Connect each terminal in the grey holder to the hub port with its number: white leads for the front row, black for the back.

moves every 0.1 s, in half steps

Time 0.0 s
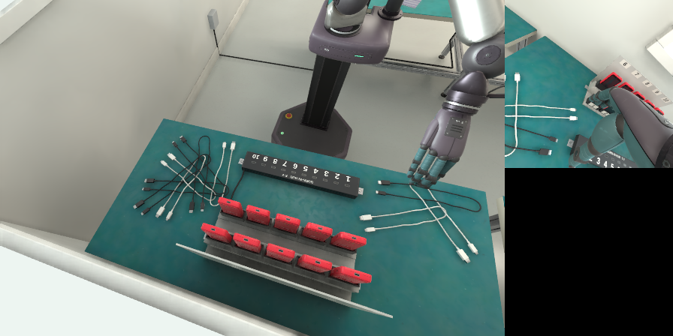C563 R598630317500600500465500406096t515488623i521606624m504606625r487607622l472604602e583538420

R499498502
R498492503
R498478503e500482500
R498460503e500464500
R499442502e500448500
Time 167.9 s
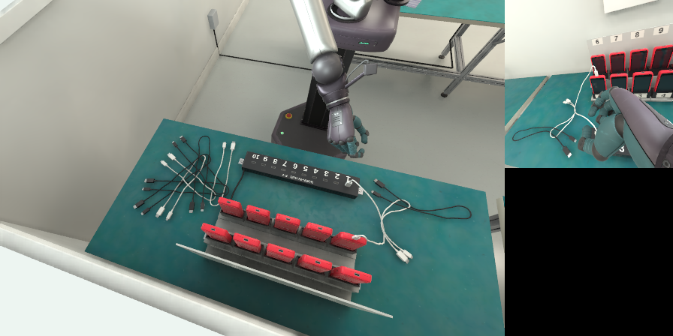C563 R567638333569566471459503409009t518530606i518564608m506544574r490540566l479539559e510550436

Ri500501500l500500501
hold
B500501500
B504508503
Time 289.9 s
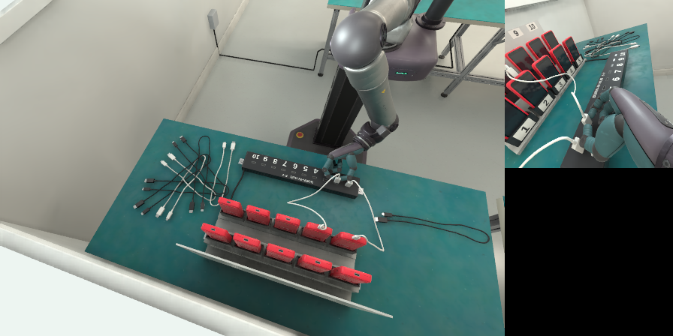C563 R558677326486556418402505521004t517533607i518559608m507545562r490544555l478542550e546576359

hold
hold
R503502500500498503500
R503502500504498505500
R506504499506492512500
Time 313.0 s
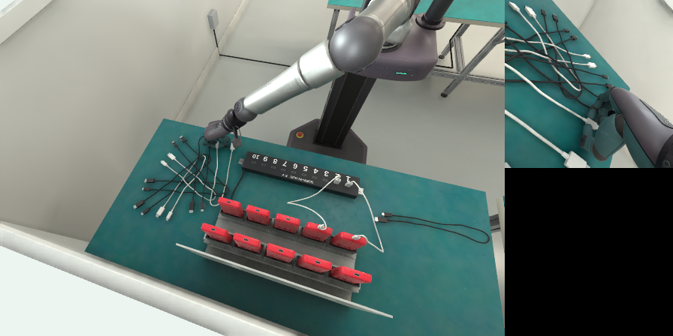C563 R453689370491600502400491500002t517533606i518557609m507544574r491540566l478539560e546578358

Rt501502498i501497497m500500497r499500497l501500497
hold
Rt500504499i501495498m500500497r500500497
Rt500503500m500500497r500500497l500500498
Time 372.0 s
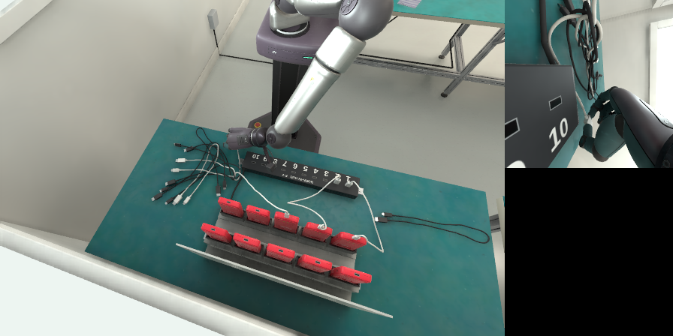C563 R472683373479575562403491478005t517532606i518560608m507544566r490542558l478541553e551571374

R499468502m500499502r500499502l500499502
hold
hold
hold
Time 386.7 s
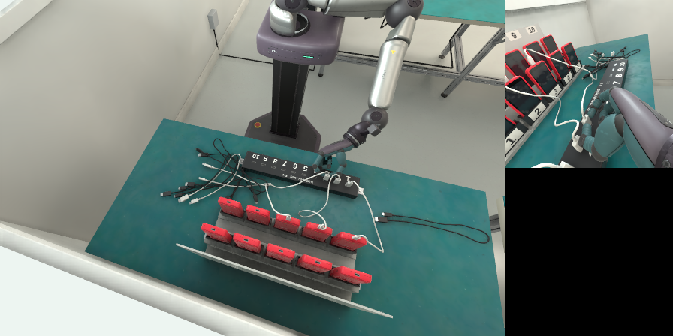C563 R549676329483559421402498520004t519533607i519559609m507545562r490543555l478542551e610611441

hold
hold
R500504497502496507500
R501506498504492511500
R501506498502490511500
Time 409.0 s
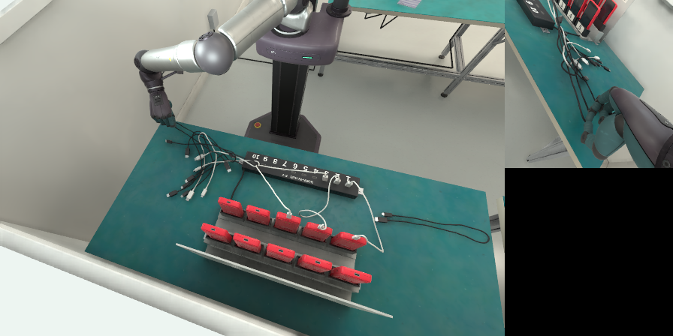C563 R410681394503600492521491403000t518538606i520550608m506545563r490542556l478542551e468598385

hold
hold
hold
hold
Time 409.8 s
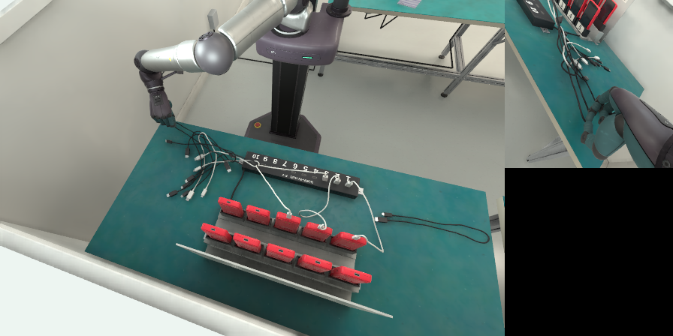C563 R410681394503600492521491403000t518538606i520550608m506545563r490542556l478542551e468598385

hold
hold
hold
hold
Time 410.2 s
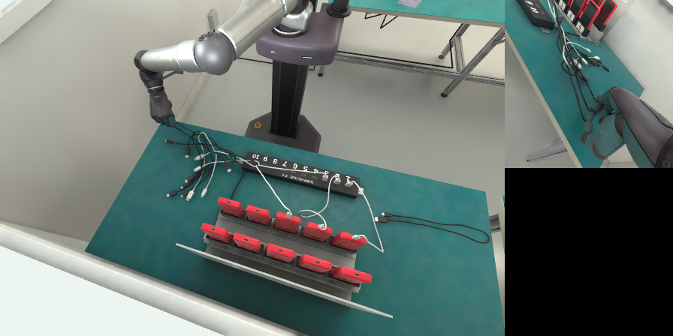C563 R410681394503600492521491403000t518538606i520550608m506545563r490542556l478542551e468598385

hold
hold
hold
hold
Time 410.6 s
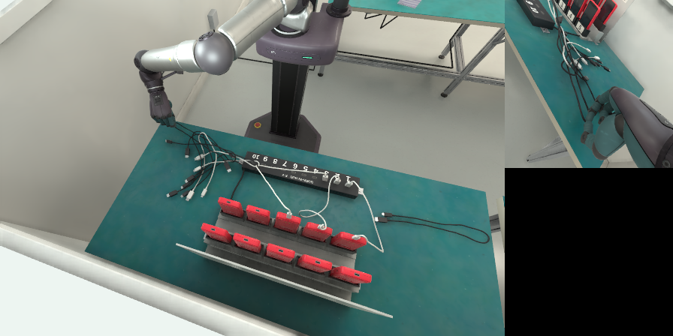C563 R410681394503600492521491403000t518538606i520550608m506545563r490542556l478542551e468598385

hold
R499498502
R489496504
R478494506e486508512
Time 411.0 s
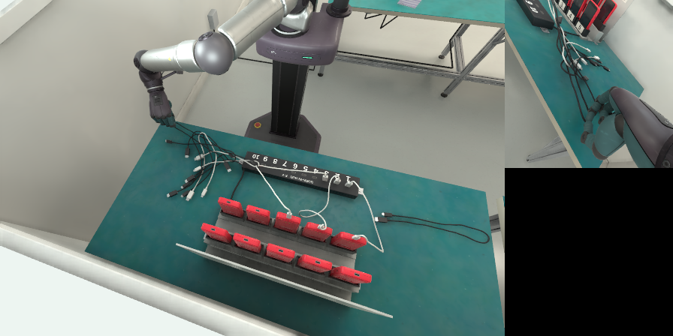C563 R409681394503600492521491403000t518538606i520550608m506545563r490542556l478542551e468598385

R468492506
R462492507
R462494507
R461494509
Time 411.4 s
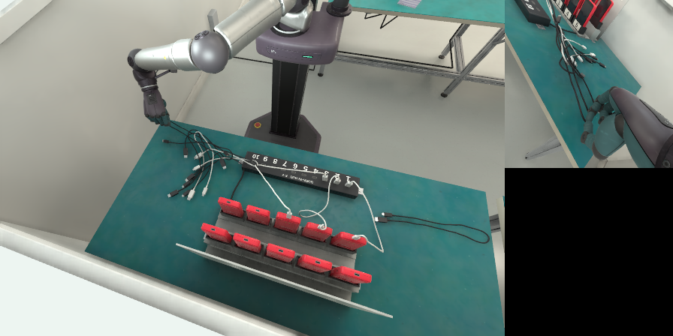C563 R403680394504600492522491403000t518538606i520550608m506545563r490542556l478542551e465599388

R460492508
R460492508
R461492506
R462492507
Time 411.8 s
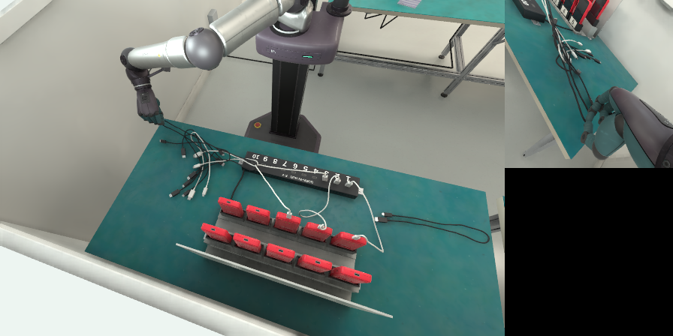C563 R397679395504600492521491403000t518538606i520550608m506545563r490542556l478542551e461600392

R474494505
hold
hold
hold
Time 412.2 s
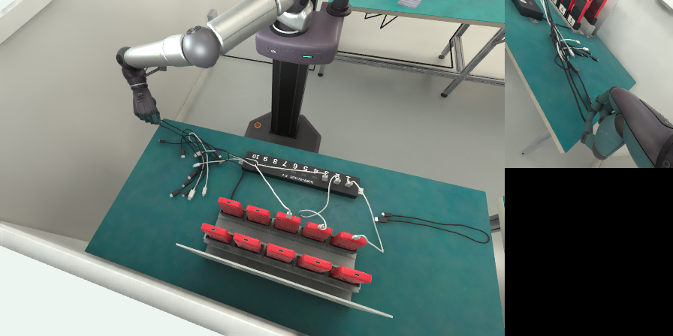C563 R395679396504600492521491403000t518538606i520550608m506545563r490542556l478542551e459600394

hold
hold
hold
hold
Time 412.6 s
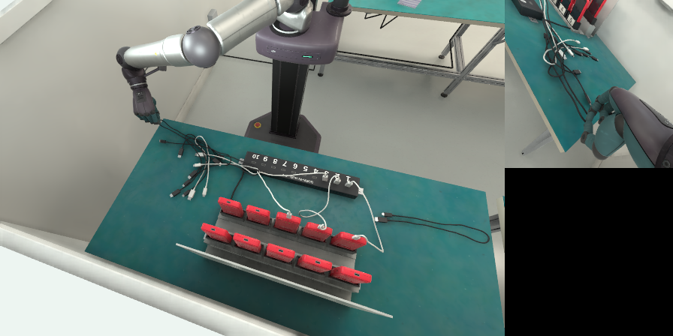C563 R394679396503600492521491403000t518538606i520550608m506545563r490542556l478542551e459600394

R503498500
hold
hold
R504496501
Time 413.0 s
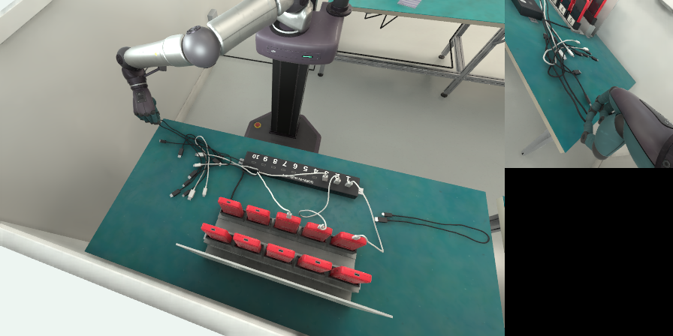C563 R395679396503600492521491403000t518538606i520550608m506545563r490542556l478542551e459600394

hold
hold
hold
hold
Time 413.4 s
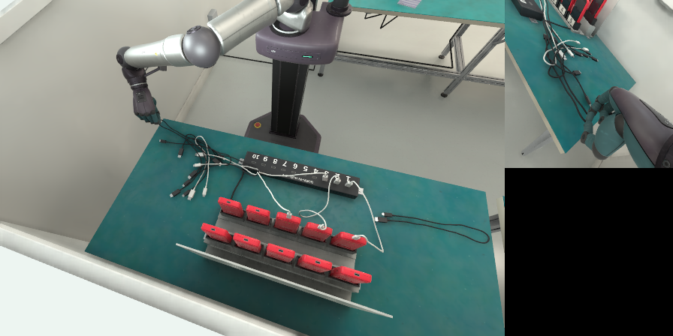C563 R395679396503600492521491403000t518538606i520550608m506545563r490542556l478542551e459600394

hold
hold
hold
hold
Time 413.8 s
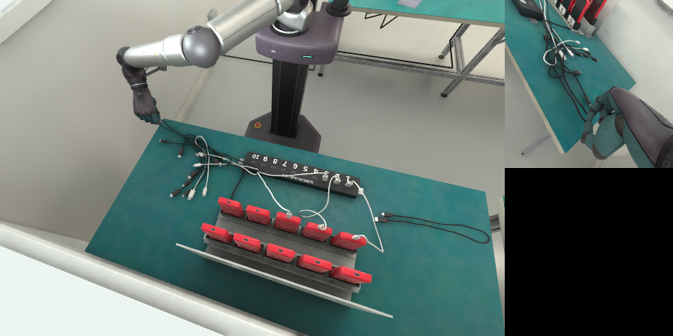C563 R395679396503600492521491403000t518538606i520550608m506545563r490542556l478542551e459600394

hold
hold
hold
hold
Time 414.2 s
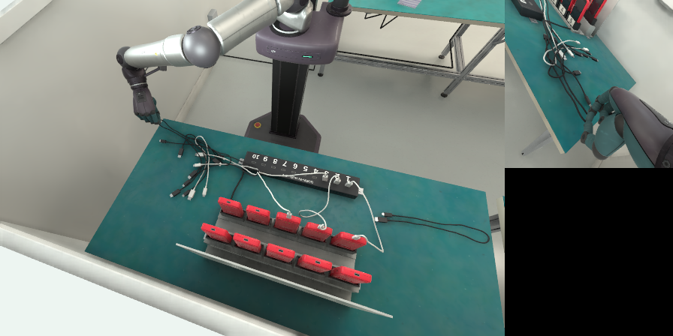C563 R395679396503600492521491403000t518538606i520550608m506545563r490542556l478542551e459600394

hold
hold
hold
hold
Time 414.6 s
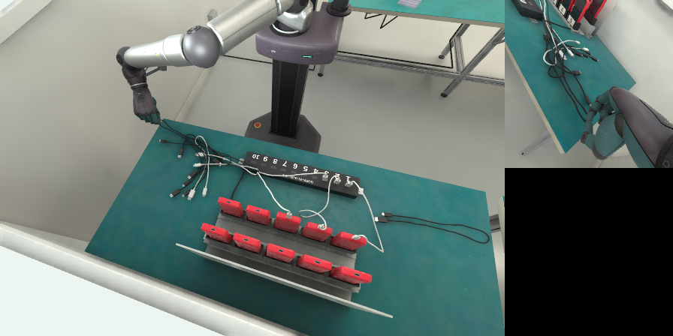C563 R395679396503600492521491403000t518538606i520550608m506545563r490542556l478542551e459600394

hold
hold
R487496501500510500500
R473492503500522500500
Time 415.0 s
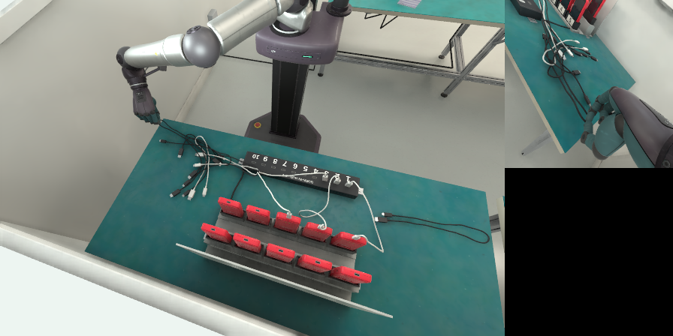C563 R394679395503600492520491402000t518538606i520550608m506545563r490542556l478542551e459600394

R460488503500532500500
R455484504500538500500
R453484503500540500500
R453484503499540502500
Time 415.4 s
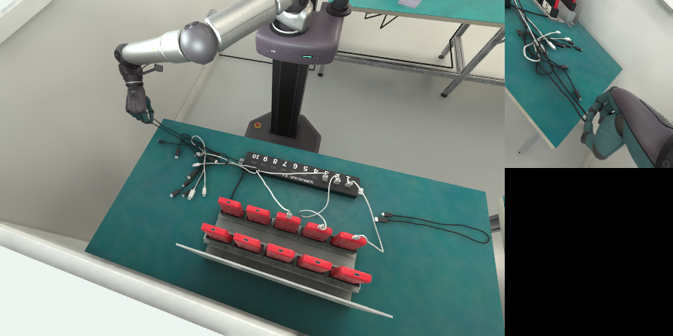C563 R387677396502600492501492400000t518538606i520550608m506545563r490542556l478542551e457598395

R454486501499540502500e500494500
R453484503499540502500
R453484503500540503500
R456484502502538501500
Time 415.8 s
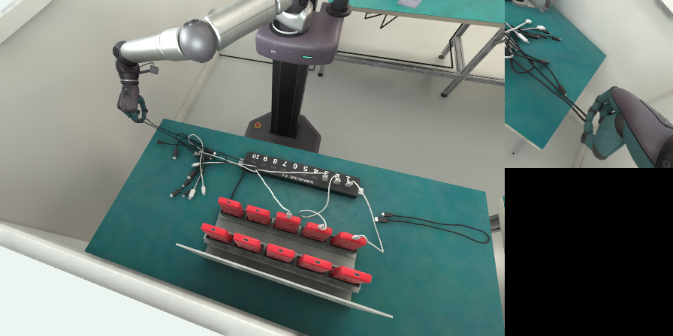C563 R380675396500600491480491402000t518538606i520550608m506545563r490542556l478542551e457596395

R468488503502528501500
R483492503500518500500
R493496502499508502500
hold
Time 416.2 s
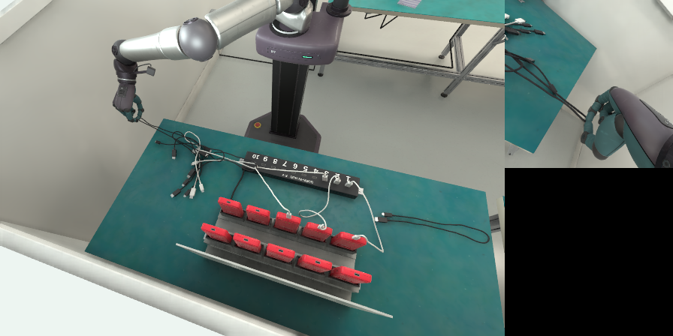C563 R377674396499600491470491405000t518538607i520550608m506545563r490542556l478542551e457595395

hold
hold
hold
hold
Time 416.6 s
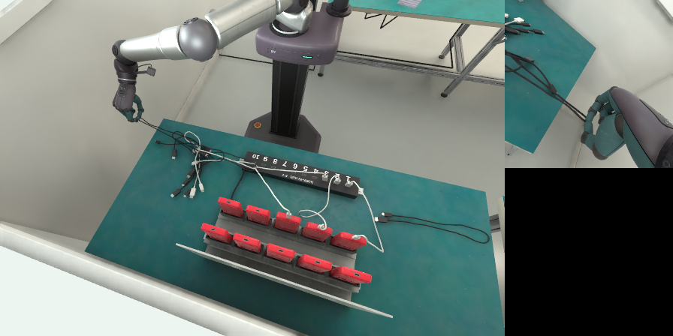C563 R376674396498600491470491405000t518538607i520550608m506545563r490542556l478542551e457595395

hold
hold
hold
Rt501510494
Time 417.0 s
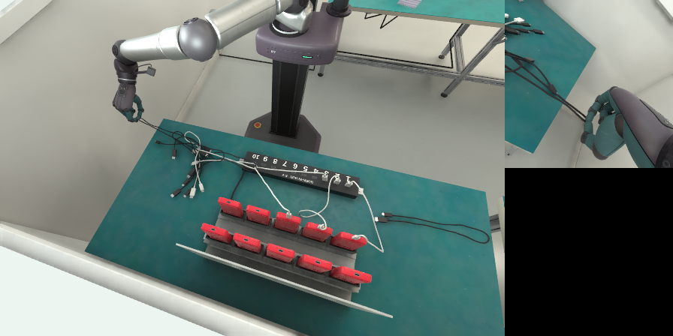C563 R376674396498600491470491405000t518538606i520550608m506545563r490542556l478542551e457595395

hold
hold
R499498502
R488498506500504500500
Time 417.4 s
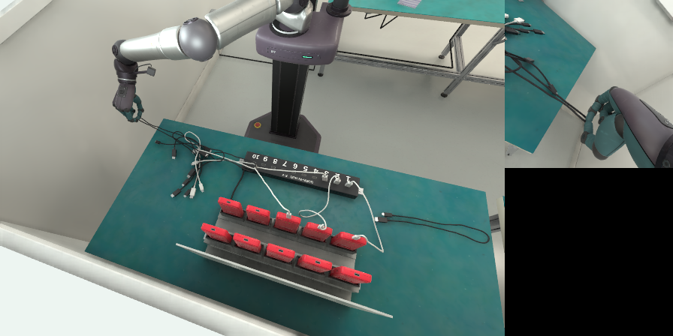C563 R376674396498600491470491405000t518538606i520550608m506545563r490542556l478542551e457595395

R473498513500510500500
R464498518500514500500
R457498521500516500500
R455498521500518500500
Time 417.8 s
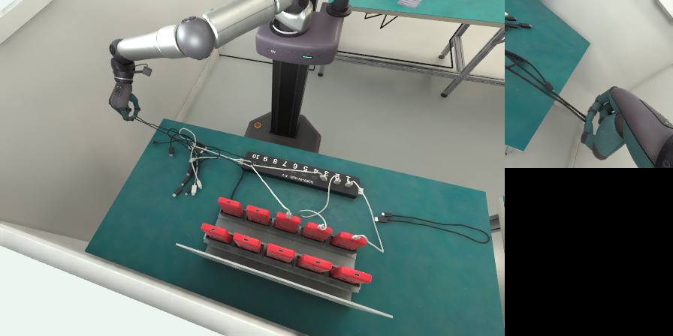C563 R371674398498600491464491407000t518538606i520550608m506545563r490542556l478542551e455596398

R455498521500518500500
R455500521500518500500
R459498519500516500500
R469498515
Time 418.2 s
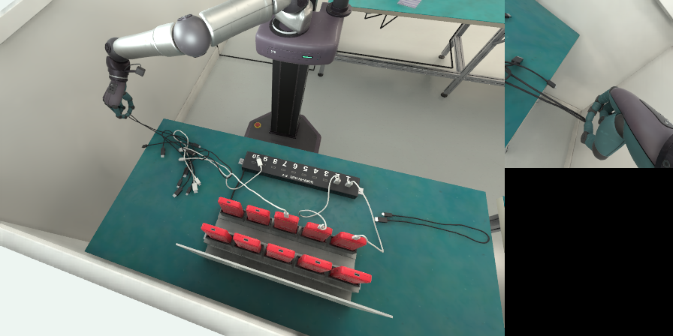C563 R364674401498600492456492411000t518538606i520550608m506545563r490542556l478542551e452597402

hold
hold
hold
hold
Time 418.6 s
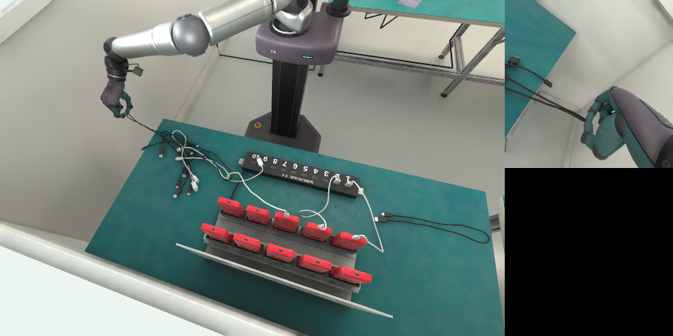C563 R362674402498600492454492411000t518538606i520550608m506545563r490542556l478542551e451597403

hold
R502498501
hold
hold
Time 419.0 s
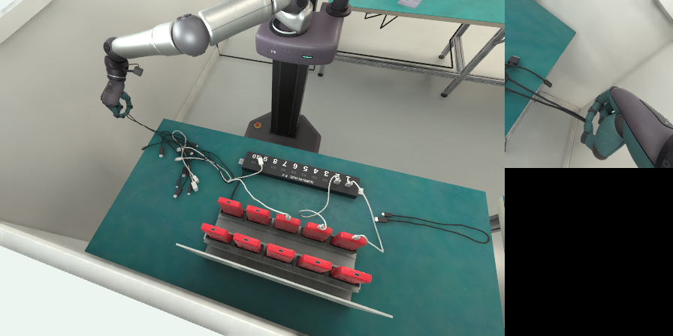C563 R362674402497600492455491411000t518538606i520550608m506545563r490542556l478542551e451597403

hold
hold
hold
hold
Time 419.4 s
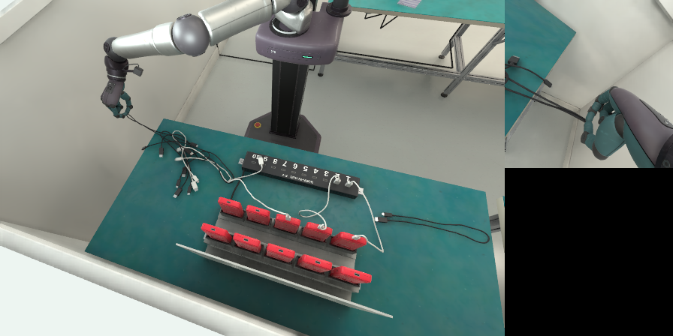C563 R362674402497600492455491411000t518538606i520550608m506545563r490542556l478542551e451597403

hold
R504498501
R526508495500498500500
R548518488500494500500
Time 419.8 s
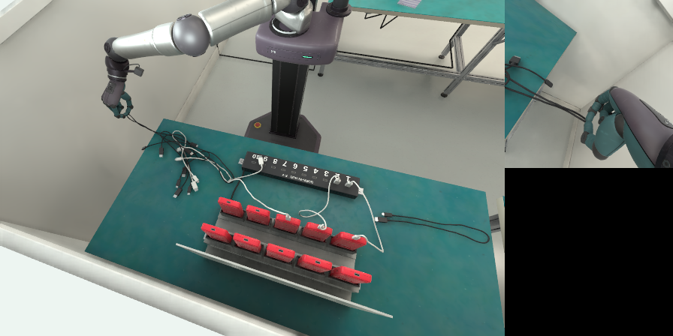C563 R364675401498600492455492411000t518538606i520550608m506545563r490542556l478542551e451597403

R569528481500490500500e533506455
R577532477500488500500e538506451
R580534479500488500500e540508452
R581534480500488500500e538506456
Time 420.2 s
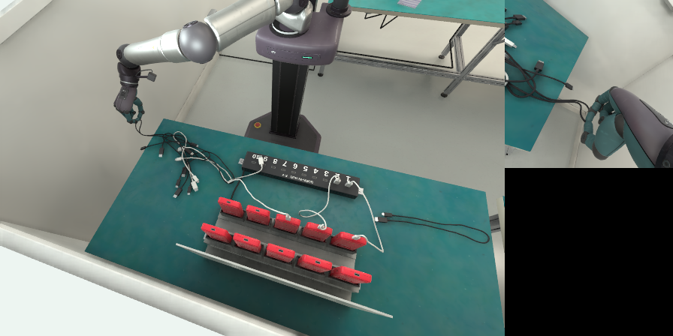C563 R375679398498600492460491409000t518538606i520550608m506545563r490542556l478542551e457598396

R583536482500486500500e538510458
R584538480500486500500
R583538482500484500500
R579536484500486500500
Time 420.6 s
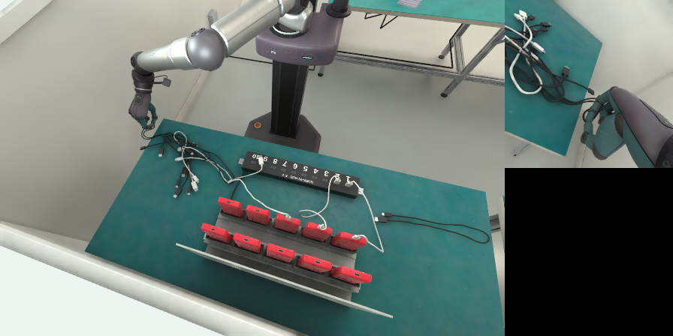C563 R387685395498600491467491406000t518538606i520550608m506545563r490542556l478542551e463599390

R560528489
hold
hold
hold
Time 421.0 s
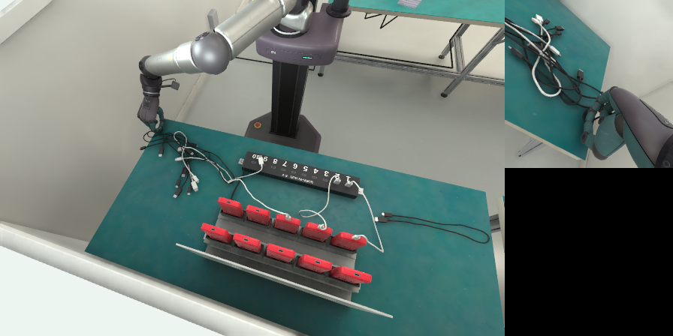C563 R393688394498600491470491405000t518538606i520550608m506545563r490542556l478542551e466600387

hold
hold
hold
hold
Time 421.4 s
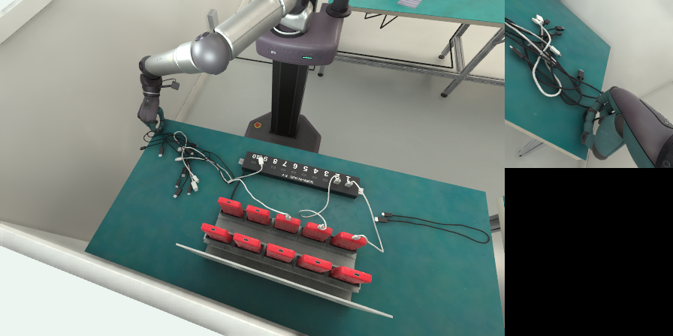C563 R393688394499600491470491405000t518538606i520550608m506545563r490542556l478542551e466600387

hold
hold
hold
hold
